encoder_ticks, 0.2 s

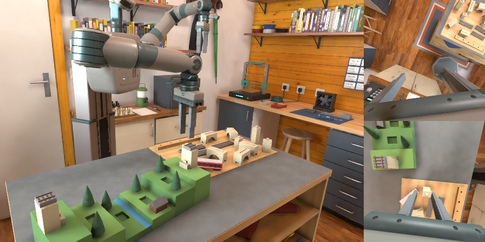R joints 97 54 -102 113 -88 82 4, 545 -287 147, 0 0 -100, -82 58 0, 47. L joints -5 124 29 119 -50 92 -140, 388 401 435, 0 0 -100, 0 -100 0, 128. Torso joints 781. Base. Camera 835 -1153 470, -32 90 -29, 94 35 4
3152,2658,887,3335,1042,2984,2095,47,1993,3455,2384,3401,1480,3093,454,128,781,0,0,2048

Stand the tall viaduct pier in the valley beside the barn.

3118,2634,880,3340,1013,2957,2133,47,1993,3456,2384,3402,1481,3092,455,128,781,0,0,2048
